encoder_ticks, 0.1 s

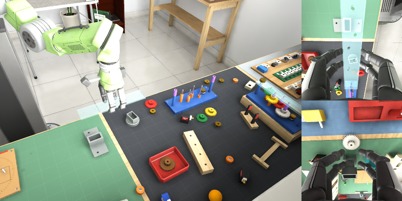R joints 17 9 29 59 61 -128 -148, 530 -266 62, 0 27 -96, -100 1 0, 32, tips 19 -24 147, 18 24 147, -18 23 146, -18 -23 146. L joints 30 -14 59 68 61 -149 30, 427 396 149, 0 0 -100, -100 1 0, 38, tips 19 26 146, 18 -27 146, -18 -27 145, -18 27 145. Torso joints 736. Base. Camera 954 215 688, -61 39 -69, 49 87 6
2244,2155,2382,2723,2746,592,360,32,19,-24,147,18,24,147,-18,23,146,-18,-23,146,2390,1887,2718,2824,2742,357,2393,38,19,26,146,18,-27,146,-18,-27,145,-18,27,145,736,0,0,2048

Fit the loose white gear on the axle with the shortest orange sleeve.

2244,2159,2374,2721,2739,603,352,32,19,-24,147,18,24,147,-18,23,146,-18,-23,146,2390,1887,2719,2824,2743,356,2393,23,19,4,137,18,7,131,-18,7,132,-18,-7,130,736,0,0,2048
